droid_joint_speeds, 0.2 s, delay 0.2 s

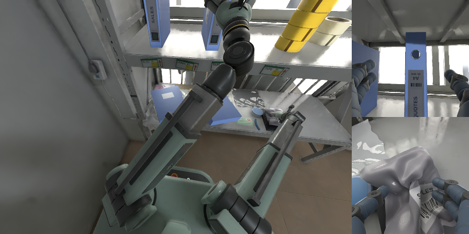R joints 41 85 210 18 -41 65, 687 -649 59, 66 -29 -70, -41 -91 0, 70, tips 0 -44 146, 12 43 146, -12 43 146. L joints -43 129 82 -88 -45 146, 553 -63 709, 89 13 43, 16 -99 -4, 112, tips 0 65 146, 12 -64 147, -12 -64 147. Torso joints 190. Camera 34 11 741, 61 10 -79, 15 -99 0

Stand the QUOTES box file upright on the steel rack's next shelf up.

[0.01, 0.10, -0.022, -0.02, -0.10, 0.03, 0.44, 0.000, 0.000, 0.000, 0.000, 0.000, 0.000, 0.000, 0.000, 0.000, 0.00, 0.00, 0.000, 0.00, 0.00, 0.00, 0.11, 0.000, 0.000, 0.000, 0.000, 0.000, 0.000, 0.000, 0.000, 0.000, 0.000]
